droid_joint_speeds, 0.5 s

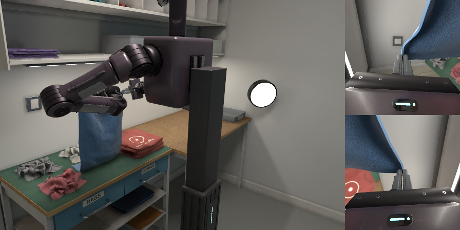R joints -6 19 -42 133 53 -40 -104, 503 -123 1228, 96 0 -28, 28 -1 96, 3. L joints 51 49 -101 132 83 -59 -74, 504 146 1228, 96 0 -29, -29 0 -96, 3. Torso joints 945. Base. Camera -584 894 1517, 56 -78 -28, -80 -59 3

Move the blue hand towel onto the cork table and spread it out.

[0.20, -0.16, -0.04, 0.12, 0.15, -0.02, -0.32, 0.97, -0.35, -0.05, 0.64, 0.17, -0.05, 0.10, -0.43, 1.00, -0.001, 0.000, 0.000, 0.000]
